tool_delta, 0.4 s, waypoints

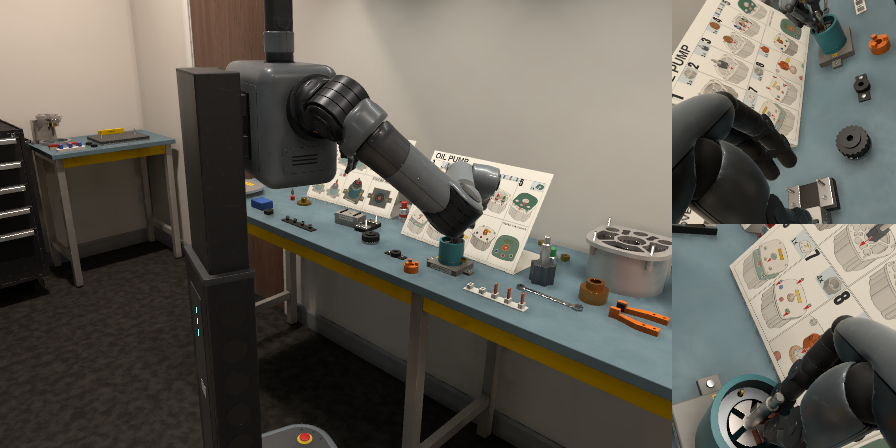R 349 532 1396, -12 99 -2, 12 4 99, 0, tips 15 34 124, 24 50 125, 6 45 65, -13 42 58. L 18 404 1680, 0 100 -1, -94 0 33, 35, tips 17 -21 124, 26 -72 125, 6 -72 125, -13 -41 67. Base. Camera 1443, 0 34 94, 100 -1 0

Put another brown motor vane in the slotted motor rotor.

R500500500500500500512t501494499i501517501m500499506r500499505 L500500500500500500501t500500500i500500500r500500500 B500500500
